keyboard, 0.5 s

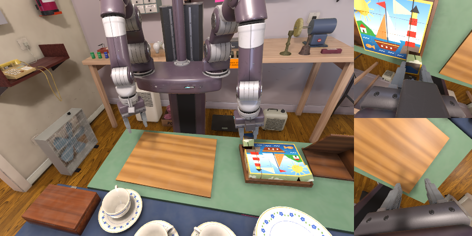R -210 457 582, 0 100 0, -88 0 -48, 60. L 235 492 521, 17 98 14, -98 15 15, 38. Base. Camera 1357, -5 59 80, 100 9 0

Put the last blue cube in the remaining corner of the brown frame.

L> d3 f4 w1 q1 x38
